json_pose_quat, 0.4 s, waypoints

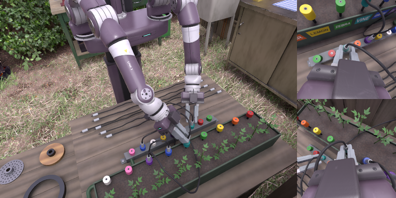R 633 -10 142, 55 45 -71, 65 -76 1, 11. L 530 98 70, 58 -34 -74, -50 -86 0, 24. Base. Camera 920 -247 706, -66 25 -70, 42 91 -6
{"right": {"position": [0.633, -0.010, 0.142], "rotation": [0.126, -0.867, -0.320, -0.361], "gripper": 0.011}, "left": {"position": [0.530, 0.098, 0.070], "rotation": [0.096, 0.899, -0.243, 0.350], "gripper": 0.024}, "base": [0.000, 0.000, 0.000]}

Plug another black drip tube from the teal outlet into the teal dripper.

{"right": {"position": [0.630, -0.011, 0.123], "rotation": [0.121, -0.874, -0.321, -0.345], "gripper": 0.000}, "left": {"position": [0.532, 0.098, 0.069], "rotation": [0.096, 0.900, -0.243, 0.348]}}
